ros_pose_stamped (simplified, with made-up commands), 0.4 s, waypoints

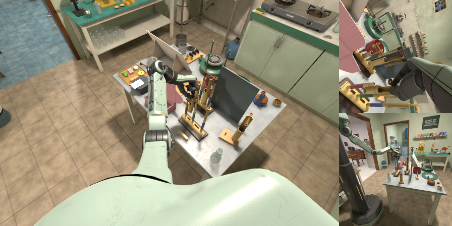R 477 -516 281, -51 -10 -85, 0 -99 11, 0, tips 20 46 148, 22 67 150, 8 54 76, -13 52 68. Base. Head -39 55. Camera 86 -45 974, 45 -36 -82, -63 -78 0
pose: {position: {x: 0.4767, y: -0.5163, z: 0.2808}, orientation: {x: 0.962, y: -0.017, z: -0.266, w: 0.055}}
gripper: {position: 0.0000}
thumb: {thumb_x: 0.0203, thumb_y: 0.0458, thumb_z: 0.1485}
index: {index_x: 0.0224, index_y: 0.0671, index_z: 0.1502}
middle: {middle_x: 0.0081, middle_y: 0.0540, middle_z: 0.0760}
ring: {ring_x: -0.0134, ring_y: 0.0522, ring_z: 0.0677}
base: {forward: 0.0000, left: 0.0000, turn_left: 0.000}
head: {pan: -0.680, tilt: 0.961}

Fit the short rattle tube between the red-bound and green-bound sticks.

pose: {position: {x: 0.4765, y: -0.5163, z: 0.2383}, orientation: {x: 0.962, y: -0.018, z: -0.266, w: 0.055}}
thumb: {thumb_x: 0.0233, thumb_y: 0.0598, thumb_z: 0.1440}
index: {index_x: 0.0245, index_y: 0.0529, index_z: 0.1450}
middle: {middle_x: 0.0080, middle_y: 0.0531, middle_z: 0.0764}
ring: {ring_x: -0.0134, ring_y: 0.0523, ring_z: 0.0677}
base: {forward: 0.0001, left: 0.0000, turn_left: 0.000}
